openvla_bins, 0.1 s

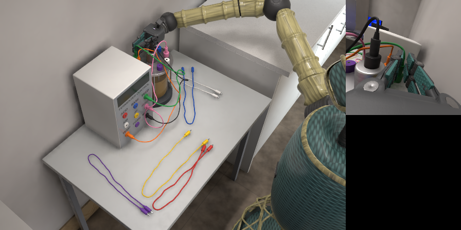R -150 -290 1568, -56 61 -56, -82 -46 33, 12. Base. Camera 1283, 2 -65 -76

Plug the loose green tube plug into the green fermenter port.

129 126 126 128 128 128 0 128 128 128
